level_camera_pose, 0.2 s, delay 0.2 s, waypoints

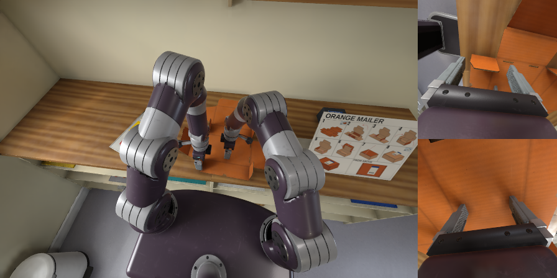R 103 770 428, 0 100 0, -19 0 -98, 93. L -35 714 346, 0 100 1, 18 -1 98, 94. Base. Head 12 58. Camera 785, 0 84 54, 100 0 0
R526693357500600500481500402093 L491679336500600501518499598094 B500500500 E500500

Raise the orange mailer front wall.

R526695357500600501481501402094 L494674346500600501518499598074
